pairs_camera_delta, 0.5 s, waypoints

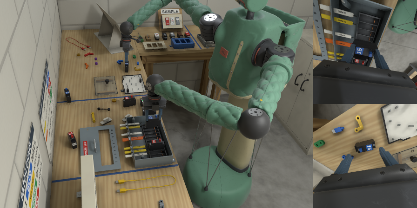R -206 -330 2136, -5 80 60, 2 60 -80, 82. L -16 68 1565, -5 80 60, 98 -9 20, 55. Base. Camera 1137, 5 -80 -60

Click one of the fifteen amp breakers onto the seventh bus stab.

R: position x=+0 y=+0 z=+0 rotation rx=-0.1 ry=+0.1 rz=+0.0 | L: position x=-3 y=+47 z=+36 rotation rx=-0.5 ry=+0.0 rz=-0.1 grip=-8 | base forward=+0 left=+0 turn_left=+0.0
